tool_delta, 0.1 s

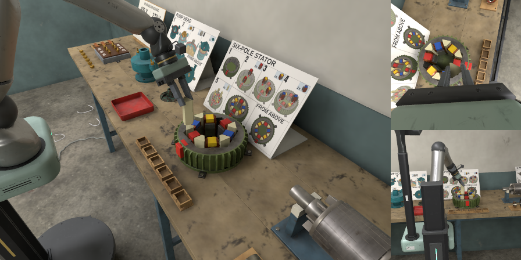R -44 442 714, 38 86 -35, -66 -1 -75, 25. Camera 656, -2 62 79, 100 3 0

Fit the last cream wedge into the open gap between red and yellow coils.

R513451507506500491475
